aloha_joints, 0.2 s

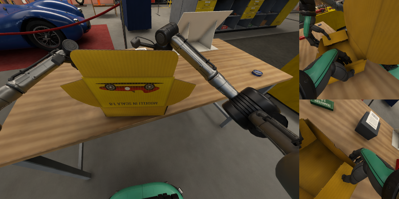R joints 76 25 -48 86 52 -98 38, 592 -98 852, -35 3 -94, 94 10 -34, 55, tips 15 11 124, 21 80 126, 4 83 125, -13 76 122, -27 78 109. L joints 81 32 -62 68 113 -98 -51, 512 109 836, -44 0 -90, 9 99 -5, 24, tips 17 -30 123, 21 -67 125, 4 -72 125, -13 -74 122, -27 -70 109. Torso joints 156. Base. Head -9 35. Camera 189 -13 1192, 64 -12 -76, -15 -99 4
[1.411, 0.553, -1.076, 1.186, 1.970, -1.702, -0.888, 0.25, 0.017, -0.030, 0.123, 0.021, -0.067, 0.125, 0.004, -0.072, 0.125, -0.013, -0.074, 0.122, -0.027, -0.070, 0.109, 1.319, 0.445, -0.846, 1.503, 0.904, -1.714, 0.671, 0.57, 0.015, 0.011, 0.124, 0.021, 0.080, 0.126, 0.004, 0.083, 0.125, -0.013, 0.076, 0.122, -0.027, 0.078, 0.109, 0.156, 0.000, 0.000, 0.000, -0.150, 0.619]

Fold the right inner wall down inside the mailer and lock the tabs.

[1.419, 0.505, -1.102, 1.086, 1.967, -1.759, -0.897, 0.08, 0.016, -0.044, 0.119, 0.021, -0.058, 0.123, 0.005, -0.065, 0.124, -0.013, -0.071, 0.122, -0.028, -0.068, 0.109, 1.321, 0.442, -0.847, 1.498, 0.903, -1.712, 0.669, 0.55, 0.015, 0.013, 0.124, 0.021, 0.078, 0.125, 0.004, 0.083, 0.125, -0.013, 0.076, 0.121, -0.027, 0.078, 0.109, 0.156, 0.000, 0.000, 0.000, -0.150, 0.619]
